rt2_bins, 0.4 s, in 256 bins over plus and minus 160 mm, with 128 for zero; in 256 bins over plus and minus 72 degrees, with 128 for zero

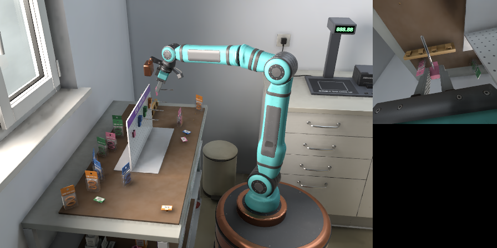R 654 -173 1013, 39 -7 -92, -7 99 -11, 21. Camera 76 1535 1768, 21 -85 -48, -97 -24 -1

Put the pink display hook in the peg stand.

0 100 204 162 120 128 128 255
